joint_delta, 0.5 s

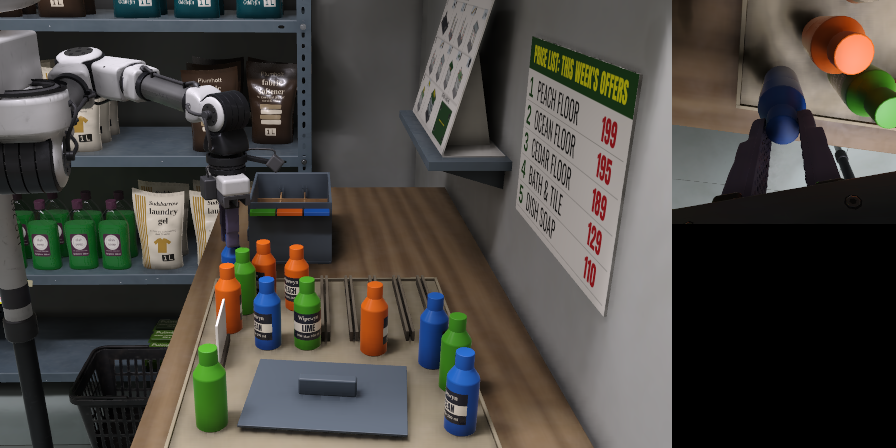R joints -98 101 86 140 -101 -84 -63, 515 143 123, -1 -1 -100, 38 -92 1, 23. Torso joints 646. Base. Camera 668 -1063 587, 3 94 -34, 100 -3 1

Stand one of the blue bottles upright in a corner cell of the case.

R489546369463376437517477 B500500500
